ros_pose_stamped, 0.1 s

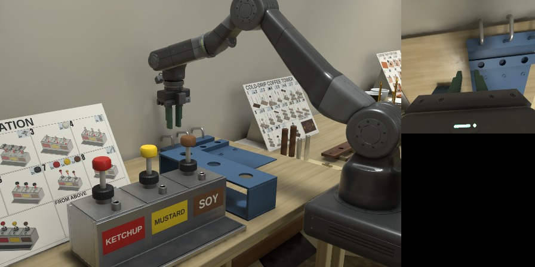R 736 24 127, 0 0 -100, -4 -100 0, 28. Base. Camera -300 997 503, 66 -70 -28, -73 -69 1
pose: {position: {x: 0.7358, y: 0.0243, z: 0.1273}, orientation: {x: -1.000, y: 0.020, z: 0.001, w: 0.001}}
gripper: {position: 0.0283}
base: {forward: 0.0000, left: 0.0000, turn_left: 0.000}

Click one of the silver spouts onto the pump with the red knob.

pose: {position: {x: 0.7735, y: -0.0058, z: 0.1100}, orientation: {x: -1.000, y: 0.006, z: 0.001, w: 0.001}}
